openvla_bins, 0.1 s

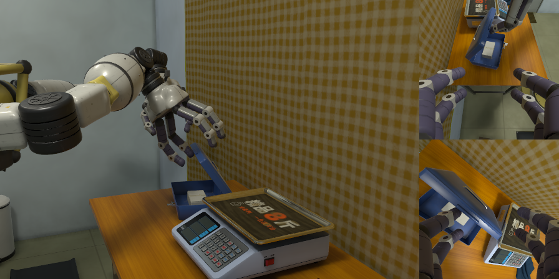R -34 24 1426, 60 79 11, 65 -40 -65, 134, tips 30 -79 235, 29 80 234, -29 80 234, -29 -81 234. L -152 -57 1722, 25 86 -44, -93 8 -37, 115, tips 29 70 235, 29 -70 235, -29 -71 235, -29 70 235. Camera 559, 0 -98 -22

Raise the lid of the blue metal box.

139 125 127 135 137 134 168 128 128 128 128 128 128 128 128 128 128 128 128 128 128 128 128 128 128 145 128 128 128 128 128 128 128 128 128 128 128 128
